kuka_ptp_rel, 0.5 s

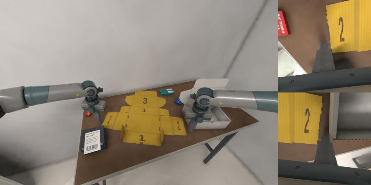R joints 91 62 -108 119 -99 77 -110, 500 -350 34, 0 -3 -100, -19 -98 3, 0. L joints 87 39 -101 101 -96 79 -129, 609 221 33, 1 3 -100, -19 -98 -3, 0. Torso joints 727. Base. Camera 142 -7 616, 79 -6 -61, -8 -100 0

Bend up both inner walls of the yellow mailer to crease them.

R: PTP_REL {A1 -1.77, A2 -0.88, A3 -0.83, A4 -1.25, A5 -1.66, A6 -1.81, A7 0.19}
L: PTP_REL {A1 -1.69, A2 -0.43, A3 -0.58, A4 -0.69, A5 -1.50, A6 -1.40, A7 0.17}
SET_torso({t1 3.8})
